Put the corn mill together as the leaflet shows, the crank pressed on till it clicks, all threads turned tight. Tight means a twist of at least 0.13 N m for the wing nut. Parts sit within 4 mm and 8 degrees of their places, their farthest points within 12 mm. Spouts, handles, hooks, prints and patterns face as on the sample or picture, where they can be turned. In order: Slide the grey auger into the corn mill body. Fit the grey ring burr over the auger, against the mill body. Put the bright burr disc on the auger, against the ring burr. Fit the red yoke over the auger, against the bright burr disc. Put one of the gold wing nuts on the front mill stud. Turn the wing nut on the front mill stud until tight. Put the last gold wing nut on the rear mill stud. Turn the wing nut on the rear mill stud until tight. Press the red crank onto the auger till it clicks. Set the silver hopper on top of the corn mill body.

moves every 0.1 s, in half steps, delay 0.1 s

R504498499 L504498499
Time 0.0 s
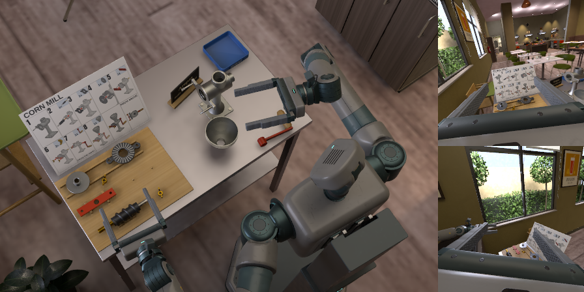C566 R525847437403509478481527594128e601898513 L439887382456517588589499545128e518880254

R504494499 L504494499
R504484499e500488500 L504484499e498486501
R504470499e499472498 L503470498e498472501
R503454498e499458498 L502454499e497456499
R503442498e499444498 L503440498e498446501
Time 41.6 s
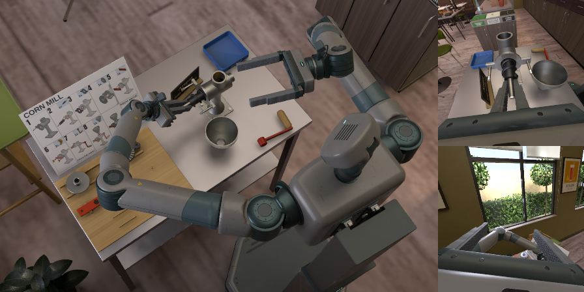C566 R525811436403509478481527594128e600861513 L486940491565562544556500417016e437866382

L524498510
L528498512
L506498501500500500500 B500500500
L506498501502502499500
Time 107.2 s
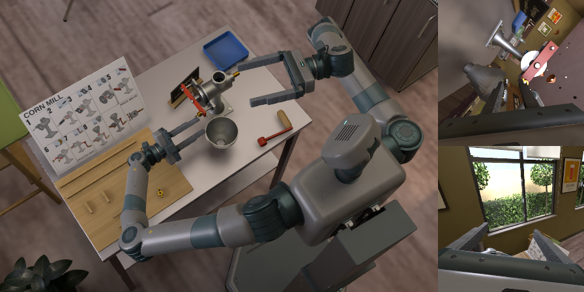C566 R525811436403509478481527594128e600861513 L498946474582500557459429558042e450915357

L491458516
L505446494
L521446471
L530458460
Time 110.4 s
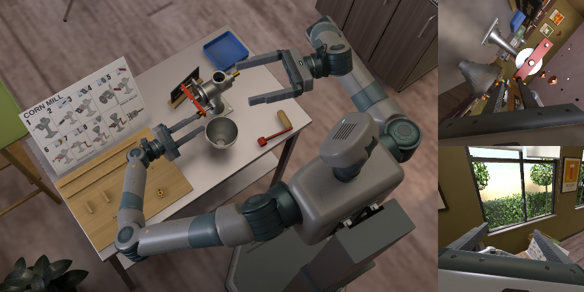C566 R525811437403509478481527594128e600861513 L499939473582502557460430559041e447910353

hold
hold
L500500500502500499500
hold
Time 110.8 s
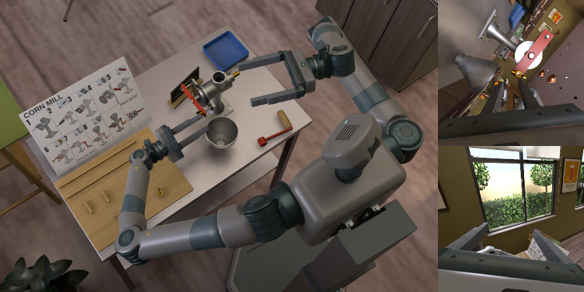C566 R526811436403509478481527594128e601861513 L501937472582500557460430558042e448910352

hold
hold
L506500498
L507506495
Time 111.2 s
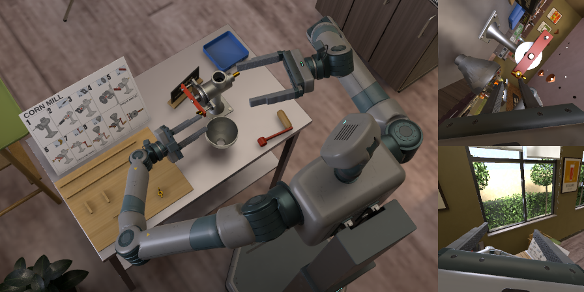C566 R525811436403509478481527594128e600861513 L500937472582500557459429558042e448911352

L507510495
L505512494
L505512497e500502507
L503512498
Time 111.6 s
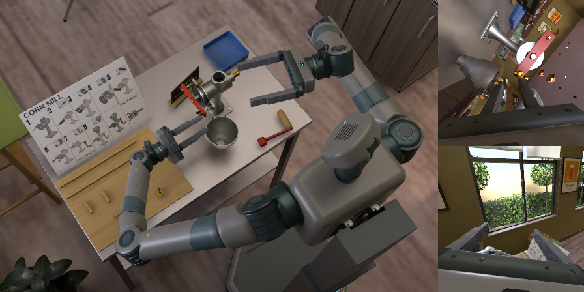C566 R525811436403509478481527594128e600861513 L501939471582500557459429558042e448911352

L503512501
L501512502
L501512504
L501512504
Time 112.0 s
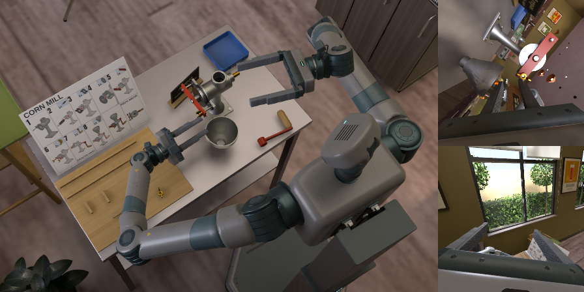C566 R525811436403509478481527594128e600861513 L501941471582500557459429558042e448912353

L501510504
L499510506
L499510506
L496510508
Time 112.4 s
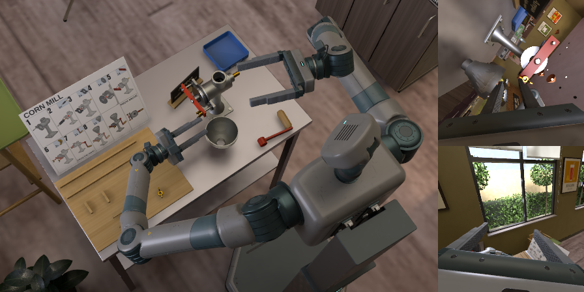C566 R525811436403509478481527594128e600861513 L500943472582500557459429558042e449913354

L496508508
L495508511
L497506509
L497504509
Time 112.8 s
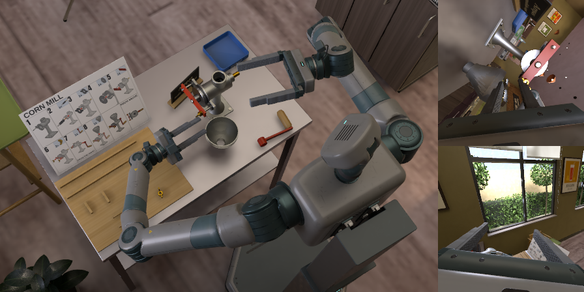C566 R525811436403509478481527594128e600861513 L499945474582500557459429558042e450914356

L497504509
L495502511
L495502511
L494500512
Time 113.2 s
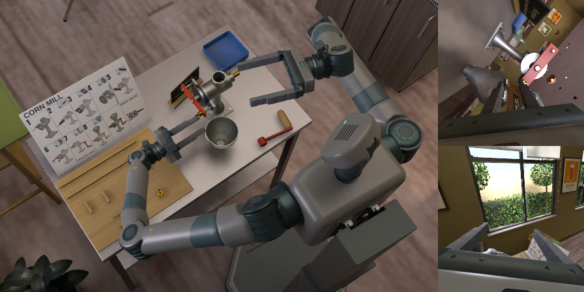C566 R525811436403509478481527594128e600861513 L498946475582500557459429558042e450915358

L494498512
L495494511
L495492511
L495490511
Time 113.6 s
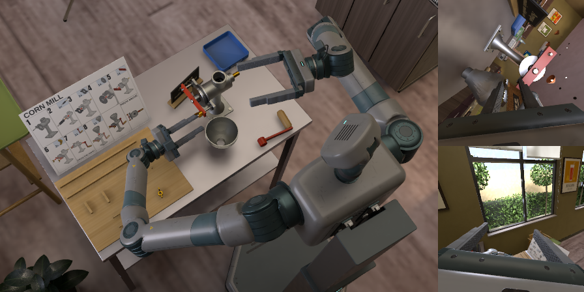C566 R525811436403509478481527594128e600861513 L497946478582500557459429558042e450915360

L497488509
L497486507
L499486506
L499484503
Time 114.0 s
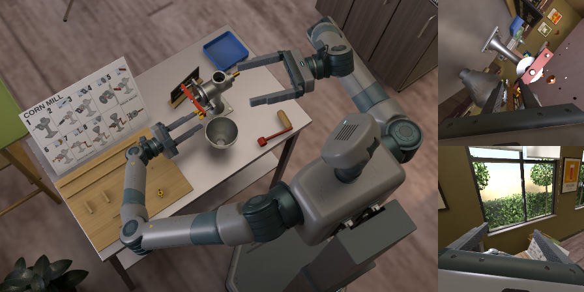C566 R525811436403509478481527594128e600861513 L496945479582500557459429558042e450914361

L502484499
L503482498
L505482497
L505482497
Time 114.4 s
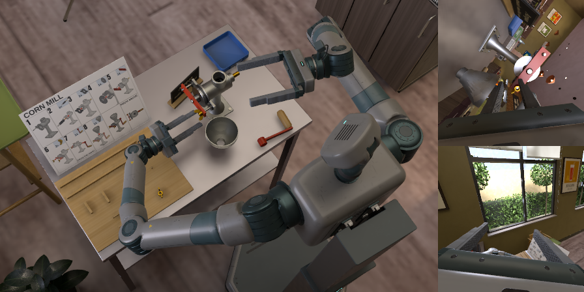C566 R525811436403509478481527594128e600861513 L495942479582500557459429558042e449913361

L507484495
L507484493
L509484492
L509484492
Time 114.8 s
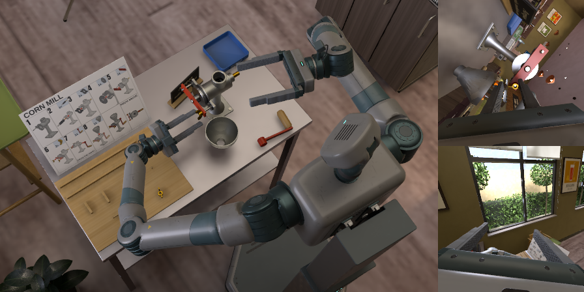C566 R525811437403509478481527594128e600861513 L496940479582500557459429558042e448912359

L509486492
L509488489
L509488489
L509490489
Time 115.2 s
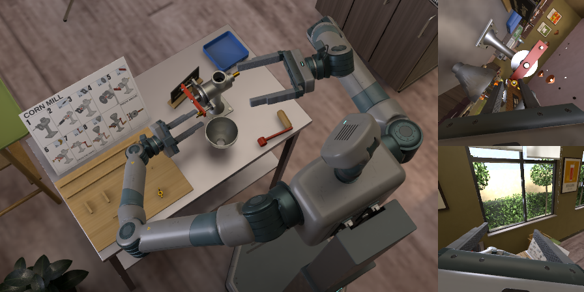C566 R525811436403509478481527594128e600861513 L497938477582500557459429558042e448911357

L509490489
L511492488
L511492488
L511494488
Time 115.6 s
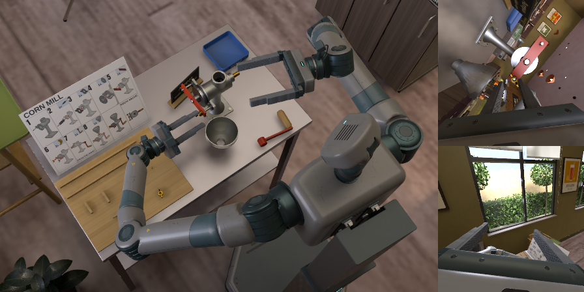C566 R525811436403509478481527594128e600861513 L498937476582500558459429558042e447910356

L511494488
L513498486
L511500488
L511502488
